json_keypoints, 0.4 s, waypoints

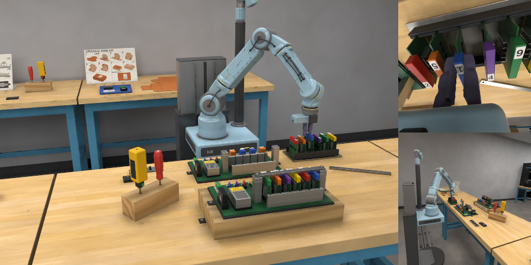R 424 341 98, 0 0 -100, 3 100 0, 11. Base. Camera 1901 -507 686, -92 22 -33, 24 97 -2
{"arm": {"points": [424.2, 341.0, 218.2, 423.4, 325.2, 98.2, 424.2, 355.9, 98.1]}, "base": [0.0, 0.0, 0.000]}

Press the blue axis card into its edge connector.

{"arm": {"points": [426.2, 335.8, 292.4, 425.5, 325.2, 172.5, 426.1, 345.2, 172.4]}}
